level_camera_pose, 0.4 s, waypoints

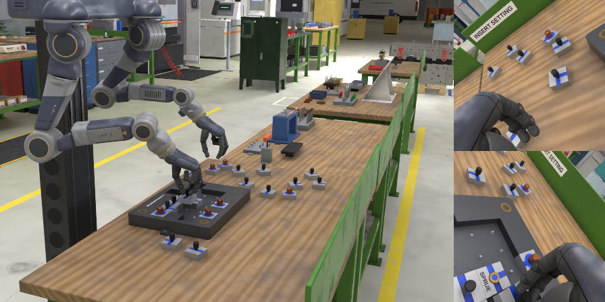R -107 554 1525, 4 100 1, 97 -4 23, 5, tips 15 36 124, 24 56 126, 6 56 126, -10 43 56, -22 42 51. L -39 549 1897, 1 100 -1, -98 1 22, 26, tips 15 -26 125, 24 -67 126, 6 -68 126, -10 -40 66, -22 -39 59. Base. Camera 640, 1 27 96, 100 -2 0
R473639631504600501597496523005t500500500i500500500m500500500r500500500l500500500 L490637724501600499402501522026t500500500i500500500m500500500r500500500l500500500 B500500500

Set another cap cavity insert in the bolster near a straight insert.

R473638631504600501597496523000t501510497i498493498m500495498l501499501 L489643737500600500400500504027i500501500l500500499
